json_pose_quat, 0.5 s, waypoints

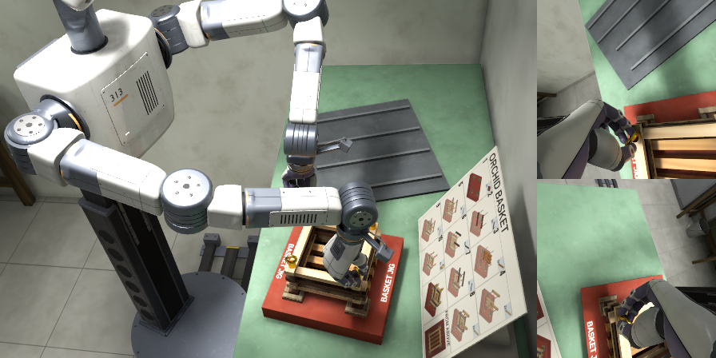R 674 -25 177, 22 42 -88, -52 -71 -47, 1, tips 16 40 123, 23 58 124, 6 52 122, -10 40 61, -21 40 55. L 486 103 177, 23 -41 -88, 55 -69 47, 7, tips 15 -36 123, 23 -61 125, 6 -56 123, -10 -40 61, -21 -39 56. Base. Camera 968 -679 1198, -43 57 -70, 86 49 -12
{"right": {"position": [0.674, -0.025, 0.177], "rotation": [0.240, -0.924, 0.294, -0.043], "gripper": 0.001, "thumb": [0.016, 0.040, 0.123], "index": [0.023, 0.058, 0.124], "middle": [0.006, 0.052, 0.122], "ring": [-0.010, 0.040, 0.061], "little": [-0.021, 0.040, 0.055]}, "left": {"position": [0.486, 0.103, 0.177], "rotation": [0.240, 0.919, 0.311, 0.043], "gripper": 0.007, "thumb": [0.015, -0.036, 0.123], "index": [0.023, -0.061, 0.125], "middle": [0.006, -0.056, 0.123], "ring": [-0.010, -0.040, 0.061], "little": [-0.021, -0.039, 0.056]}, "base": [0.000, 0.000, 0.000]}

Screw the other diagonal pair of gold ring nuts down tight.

{"right": {"position": [0.666, -0.025, 0.176], "rotation": [0.184, -0.638, 0.730, -0.160], "gripper": 0.007, "thumb": [0.015, 0.036, 0.123], "index": [0.023, 0.059, 0.125], "middle": [0.006, 0.058, 0.124], "ring": [-0.010, 0.042, 0.059], "little": [-0.021, 0.041, 0.053]}, "left": {"position": [0.488, 0.109, 0.176], "rotation": [0.230, 0.947, -0.210, -0.084], "gripper": 0.000, "thumb": [0.016, -0.041, 0.122], "index": [0.023, -0.056, 0.124], "middle": [0.006, -0.057, 0.123], "ring": [-0.010, -0.041, 0.058], "little": [-0.021, -0.040, 0.052]}}
